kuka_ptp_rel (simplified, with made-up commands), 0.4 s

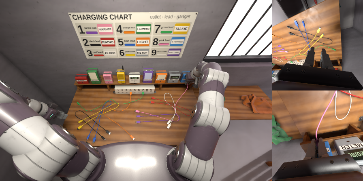R joints 24 53 19 52 11 41 -32, 611 -408 958, 30 0 -95, -1 100 0, 12. L joints 56 3 37 101 28 43 -106, 300 420 1027, 25 -20 -95, 49 87 -6, 24. Torso joints 754. Base. Head 0 52. Camera 15 0 1623, 62 0 -79, 0 -100 0

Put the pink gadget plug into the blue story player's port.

R: PTP_REL {A1 -0.11, A2 1.17, A3 -0.79, A4 -1.23, A5 -0.26, A6 0.84, A7 0.40}
R: GRIP(0.0)
L: PTP_REL {A1 -0.08, A2 0.09, A3 -0.02, A4 -0.07, A5 -0.03, A6 -0.01, A7 0.10}
SET_base({forward -0.3, left 0.0, turn_left -0.04})
